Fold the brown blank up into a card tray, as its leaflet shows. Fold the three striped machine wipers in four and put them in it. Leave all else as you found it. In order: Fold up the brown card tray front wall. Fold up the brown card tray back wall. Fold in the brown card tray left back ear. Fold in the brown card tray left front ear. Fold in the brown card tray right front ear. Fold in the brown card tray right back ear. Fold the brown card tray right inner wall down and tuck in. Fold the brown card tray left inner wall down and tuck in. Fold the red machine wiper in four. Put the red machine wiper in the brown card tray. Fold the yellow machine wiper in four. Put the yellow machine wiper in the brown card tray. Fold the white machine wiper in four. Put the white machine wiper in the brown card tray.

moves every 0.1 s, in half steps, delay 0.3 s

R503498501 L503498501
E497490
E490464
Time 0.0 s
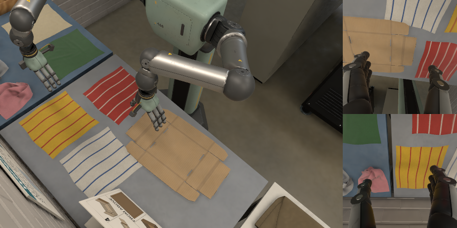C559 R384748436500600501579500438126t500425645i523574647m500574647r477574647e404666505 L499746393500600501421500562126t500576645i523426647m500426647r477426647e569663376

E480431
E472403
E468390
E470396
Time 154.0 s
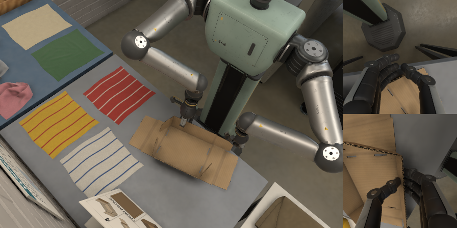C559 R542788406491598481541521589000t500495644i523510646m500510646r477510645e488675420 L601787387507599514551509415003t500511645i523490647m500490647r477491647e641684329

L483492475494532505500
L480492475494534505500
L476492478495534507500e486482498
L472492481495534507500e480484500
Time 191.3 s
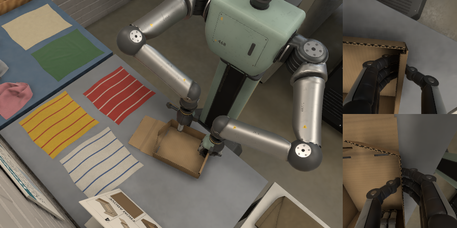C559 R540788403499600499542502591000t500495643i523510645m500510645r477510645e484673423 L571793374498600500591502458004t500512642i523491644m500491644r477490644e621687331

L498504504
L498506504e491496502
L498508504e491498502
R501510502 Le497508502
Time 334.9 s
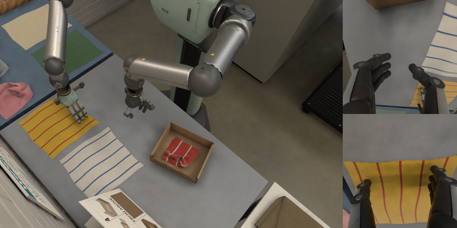C559 R407793424500600500576500435126t500424645i523574646m500574646r477574647e411683488 L486768409500600500436500423040t500529645i523472647m500472647r477472647e543662377

R504504502
R503502500
R501500502
hold
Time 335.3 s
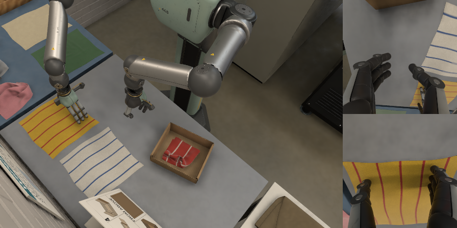C559 R407794424500600500576500435126t500424645i523574646m500574646r477574647e411683487 L486768409500600500436500423040t500529645i523472647m500472647r477472647e543662377

hold
R503498500
hold
R505500503
R511500511
R518502516
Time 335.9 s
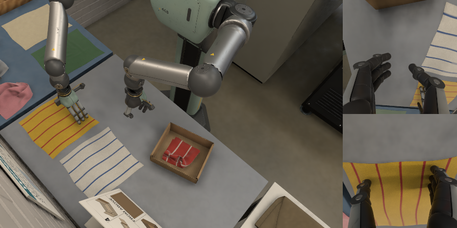C559 R407795424500600500576500435126t500424645i523574646m500574646r477574647e411684487 L486768410500600500436500423040t500529645i523472647m500472647r477472647e543662377

R520502519
R522502521500502500500t500501501
R523502523
R525502526t500502501i500500501
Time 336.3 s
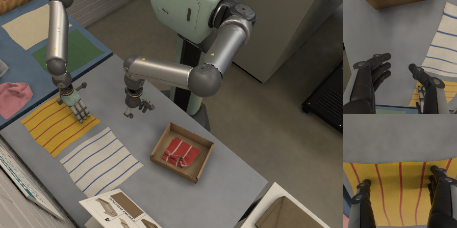C559 R410795426500600500576500435126t500423644i523574646m500574646r477574647e410684489 L486768409500600500436500423040t500529645i523472647m500472647r477472647e543662377

R528504526
R528504526
R527504527t500502501
R529504528i500498501
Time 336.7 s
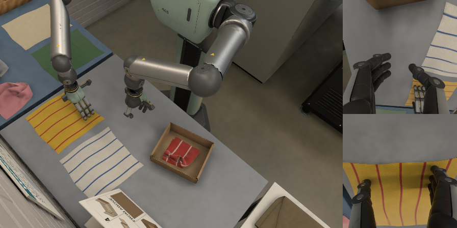C559 R414795430499600500575500434126t500423645i523574646m500574646r477574647e409684493 L486768409500600500436500423040t500529645i523472647m500472647r477472647e543662376

R529504528
R531504529t500503501
R531504529i500497501
R529504530
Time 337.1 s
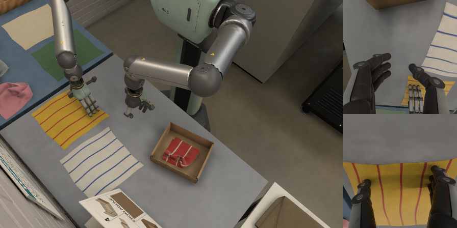C559 R420795435499600500575500434126t500424645i523575646m500574646r477574647e407684496 L486768410500600500436500423040t500529645i523472647m500472647r477472647e543662376

R531504529
R531504529t500502500
R529504528
R527504527
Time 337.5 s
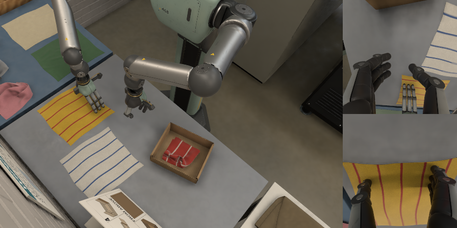C559 R425795441499600500575500434126t500425645i523574647m500574646r477574647e406685500 L486768410500600500436500423040t500529645i523472647m500472647r477472647e543662376

R527504527t500501500
R527502527
R525504526i500497500
R524504524t500500501
